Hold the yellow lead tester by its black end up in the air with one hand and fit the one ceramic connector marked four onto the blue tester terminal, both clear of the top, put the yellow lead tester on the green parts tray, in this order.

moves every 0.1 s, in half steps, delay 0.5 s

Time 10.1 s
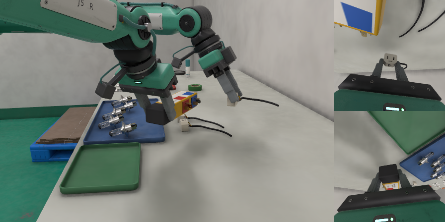C518 R500550408525586543414500551048e437479308 L546550432546586480540500592034e439498490

R494498502500496500500 L475498491500502500500
hold
L497498502
hold
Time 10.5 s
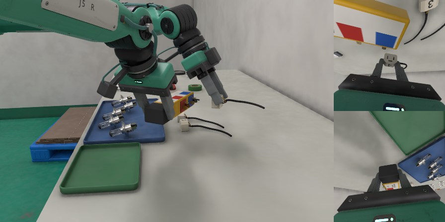C518 R499550408522587545411500545048e437479308 L534550427546586479542500591034e440495502

L496496501
hold
hold
hold
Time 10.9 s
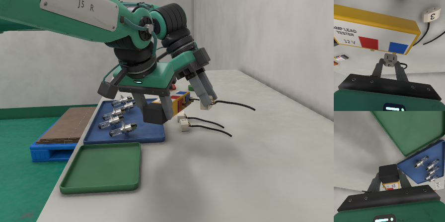C518 R499550409521587545409500542048e437480308 L530550425545587479543500590034e440495504

L498498501
L500498500
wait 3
L483498511501498502500
L474498518
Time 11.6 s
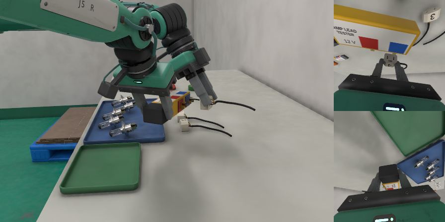C518 R499550409521587545409500542048e437480308 L530550425545587479543500590034e440495503

L475498520
L479498512498500501500
L485498507
L488498504
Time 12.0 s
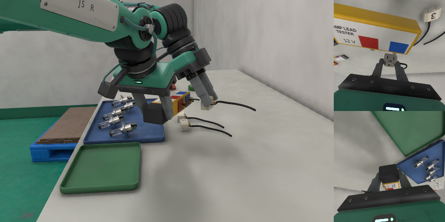C518 R499550408521587545409500542048e437480308 L529550425545587479542500591034e440495504

L488498507
L486498508501498502500
L481496512501494502500
L476498514501490502500e499490511
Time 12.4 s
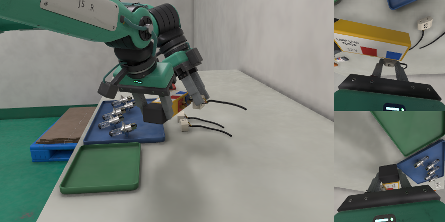C518 R499550409521587545409500542048e437480308 L525550428545587479542500591034e439494510

L477498516501478502500e500484503
L480498516501472502500
L483498508501494502500
L486498501501520504500
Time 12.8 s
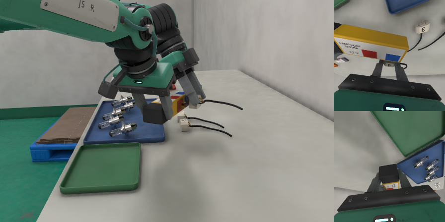C518 R498550409521587546409500541048e437480308 L522550430545587480540500592034e439494513

L488498497500532503500
L488498497500530503500
L488498501501506502500
L491498505501480502500
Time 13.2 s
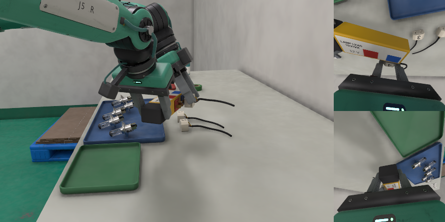C518 R497550409519587546408499538048e437480308 L520550432547587486529500596034e439491515

L492498506501468502500e501484482
L492498506501468502500
L490498503501494502500
L489498499500520503500
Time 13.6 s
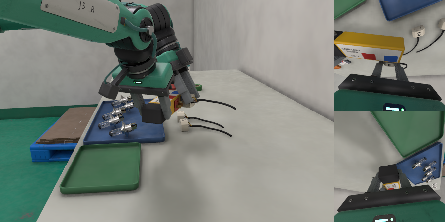C518 R498550409519587546408500538048e437480308 L519550432544587479543500590034e439493517

L489498499500534503500
L488498497500532503500
L490498500501506502500
L491498505501480502500
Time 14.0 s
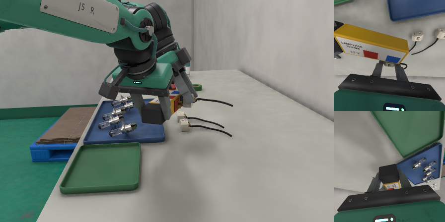C518 R498550409519587546408499538048e437480308 L519550432547587486529500596034e439491515

L491498505501468502500e501484482
L492498506501468502500
L490498503501494502500
L489498499500520503500
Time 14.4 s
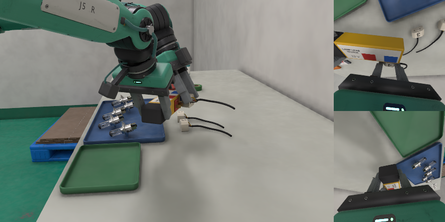C518 R498550409519587546408500538048e437480308 L519550432544587479543500590035e439493517

L489498499500534503500
L488498497498532501500
L490498500500506500500
L490498503501480502500
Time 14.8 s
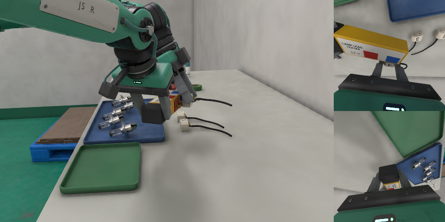C518 R498550409519587546408499538048e437480308 L519550432547587487529499596035e439490515

L491498505501468502500e503484478
L491498505501470502500
L490498503500494503500
L490498500500520503500
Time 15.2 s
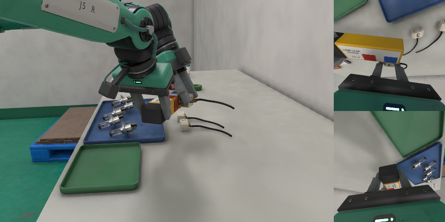C518 R498550409519587546408500538048e437480308 L518550432544587479543500590035e438492518

L489498499500532503500
L489498499500528503500
L490500500501506502500
L491498502501486502500
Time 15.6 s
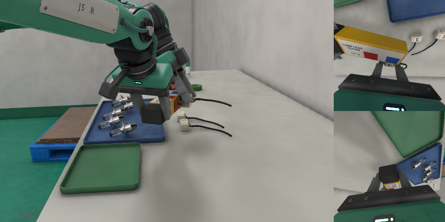C518 R498550409519587546408499538048e437481308 L518550433547587486528500596035e439490516

L492498503501476502500
L492498503501478502500
L491500502501494502500
L491500502500510503500e500502503
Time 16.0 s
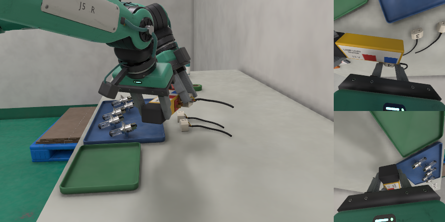C518 R498550409519587546408499539048e437480308 L518550432544587480542500591035e438492518

L492498499500518503500e498502507
L492498499500518500500
L490500500501506502500
L491498502501494502500
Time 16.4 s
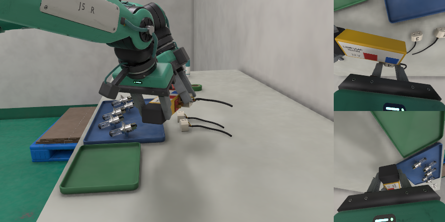C518 R498550409519587546408500539048e437481308 L518550433546587485532499595035e439491516

hold
hold
hold
L502498496498504501500
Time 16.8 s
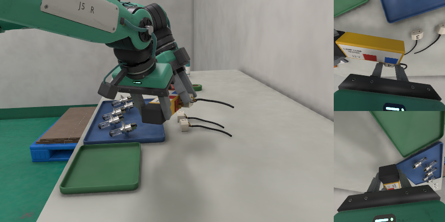C518 R498550409519587546408500539048e437480308 L518550432545587481539500592035e439491517

L511498489500508500500
L516498485499510498500
L514498486499510498500
L509498493
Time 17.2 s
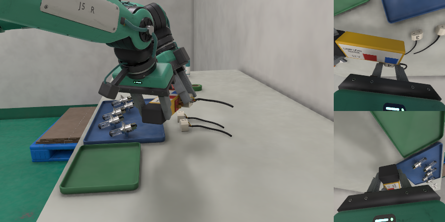C518 R498550409519587546408500539048e437480308 L518550432545587482537500593034e439491517

R494496505500496500500 L503496498
hold
hold
L495496504500498497500
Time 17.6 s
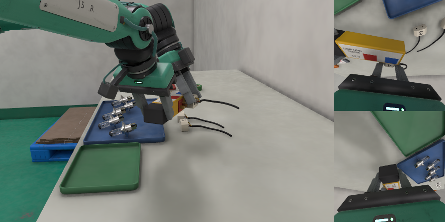C518 R499550408522587545410500544048e437480308 L521550430543588479544500590034e439493514

L491496507500494497516
R492498503 L492498506
L495498504
L497498502500500500500
hold
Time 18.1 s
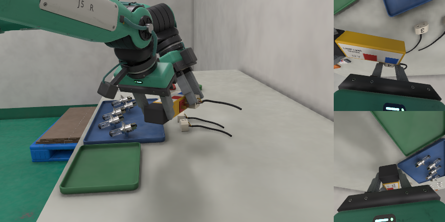C518 R499550408522587545410500544048e437480308 L522550429543587478544500590034e439493514

R498496501
hold
hold
L494466505
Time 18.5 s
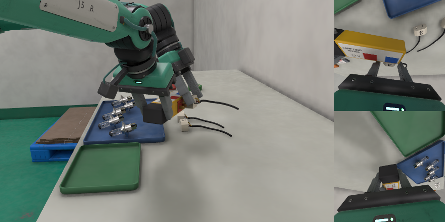C518 R499550408521587545409500542048e437480308 L521550430545587480542500591050e439493515

R493498498 L491436512e497466510
R472498487502492499500 L496428534e496460521
R449500471502484499500 L502434554
R430502456502480499500 L506446566
R418502447502476499500 L509458569
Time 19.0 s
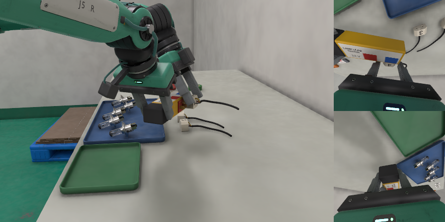C518 R499550408521587545409500542048e437480308 L520549430544587480542500591050e439491515

R414504446502474499500e425532452 L506470556
R414510446501472502500 L505476542
R422524449501472502500 L503486523
R433538456502476499500 L500496510
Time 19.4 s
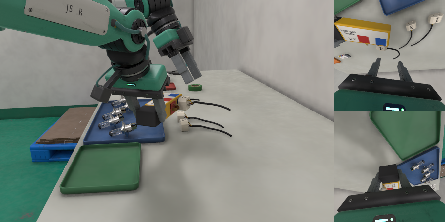C518 R491551404518587547406500534048e429484301 L521534439545587479542500591050e437484524

R456542473502480499500
R480540490500486500500
R494524499500492500500
R498506501
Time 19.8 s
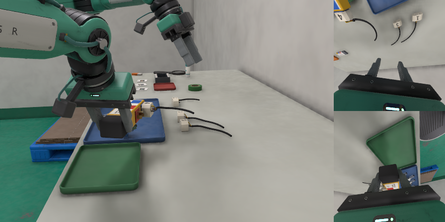C518 R473553391508586550401500515048e411491290 L523529450544587479542500591050e435482530

R497498500
hold
hold
hold
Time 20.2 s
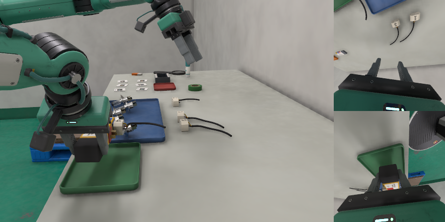C518 R466563386501586551400501501048e407494289 L523529450544587479542500591050e435482530

R500516500
R502534496501500502500
R502540496
R499534498500500500500
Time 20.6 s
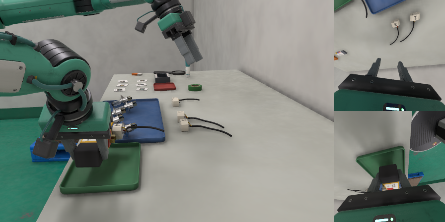C518 R465563386501586551400501500048e407494289 L523529450544587479542500591050e435482530

R497522500e511508504
R497510502e508506504
R497502502e507502505
Re505500503
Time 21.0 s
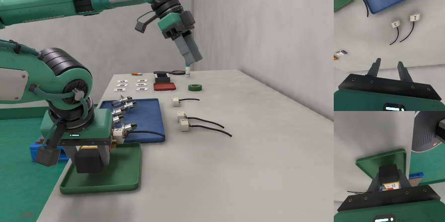C518 R466569385500586551400500500048e409494289 L523529450544587479542500591050e435482530

hold
hold
R498500501
hold
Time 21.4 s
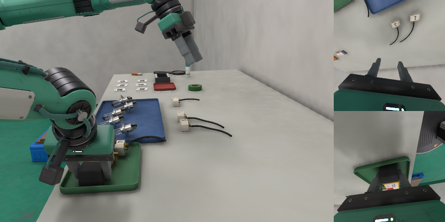C518 R466574385500586551400500500048e410495290 L523529450544587479542500591050e435482530

R497502500
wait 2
R497500500
R498500501498500501515
hold
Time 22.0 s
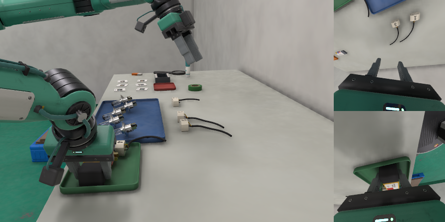C518 R466574385501586551400500500048e410495290 L523529450544587479542500591050e435483530

R497498502
hold
R496490501
R497462500
R499428498
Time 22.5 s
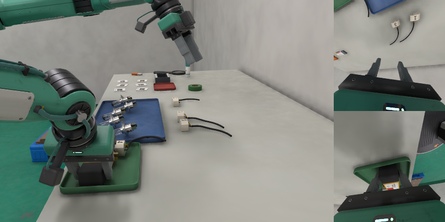C518 R466574385500586550400500500063e410495290 L523529450544587479542500591050e435483530

R499410493
R497406490
R497418490
R498438491
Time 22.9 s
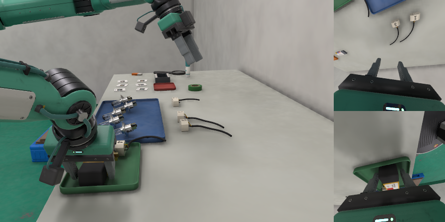C518 R466572385500587550400500500063e409495289 L523529450544587479542500591050e435483530

R499466496
hold
hold
hold
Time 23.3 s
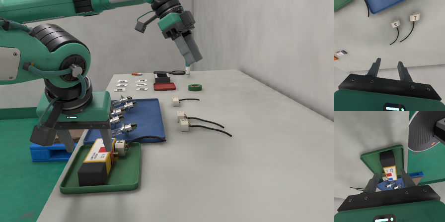C518 R466553383501587550400500501063e403495287 L523529450544587479542500591050e435483530

hold
hold
hold
hold
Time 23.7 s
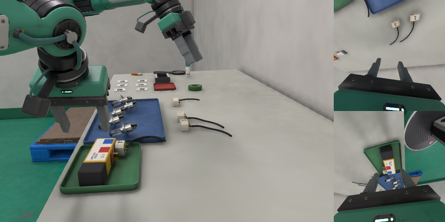C518 R466547382500586550400500500063e402495287 L523529450544587479542500591050e435483530

hold
hold
hold
hold
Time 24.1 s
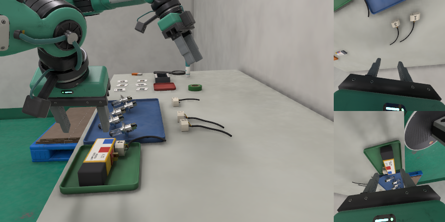C518 R466547382500586550400500500063e402495287 L523529450544587479542500591050e435483530

hold
hold
hold
hold
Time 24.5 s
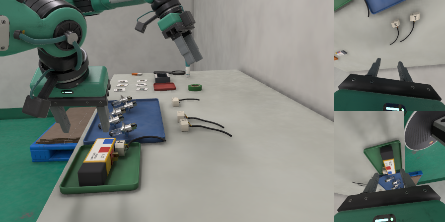C518 R466547382500586550400500500063e402495287 L523529450544587479542500591050e435483530

done
